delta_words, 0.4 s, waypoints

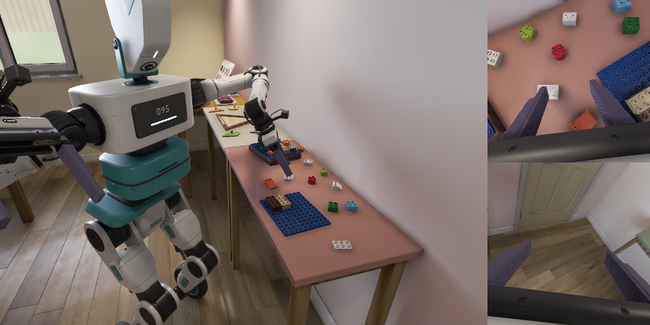R -280 235 340, 66 56 -49, -38 -31 -87, 128. L 164 481 927, 49 87 -3, -5 -1 -100, 72. Base. Camera 554, 0 44 90, 100 0 0

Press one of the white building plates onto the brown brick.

R right 0 tipaway 0 L right 20 down 19 away 49 tipaway 1 cw 8 tipleft 3 B500500500
